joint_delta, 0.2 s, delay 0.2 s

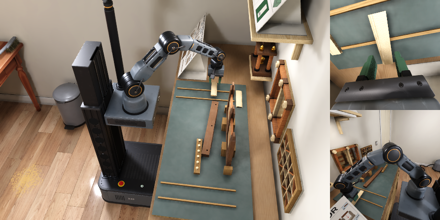R joints -29 41 84 -6 59 123, 523 240 74, 0 -10 -100, -100 1 0, 46. Torso joints 502. Base. Camera 459 -1241 1322, -12 69 -72, 99 14 -3

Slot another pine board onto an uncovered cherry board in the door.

R500527510497463504500 B500500500
